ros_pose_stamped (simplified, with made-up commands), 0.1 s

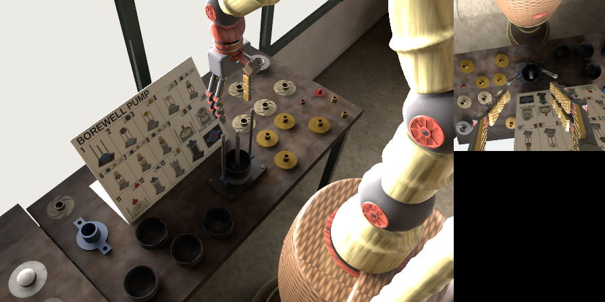R 459 -125 296, -8 2 -100, 25 97 0, 88. Base. Camera 82 470 1060, 33 -49 -81, -84 -55 -1
pose: {position: {x: 0.4587, y: -0.1247, z: 0.2962}, orientation: {x: -0.126, y: -0.991, z: -0.003, w: 0.041}}
gripper: {position: 0.0876}
base: {forward: 0.0000, left: 0.0000, turn_left: 0.000}

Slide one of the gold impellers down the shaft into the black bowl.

pose: {position: {x: 0.4535, y: -0.1602, z: 0.3171}, orientation: {x: -0.111, y: -0.992, z: 0.000, w: 0.060}}
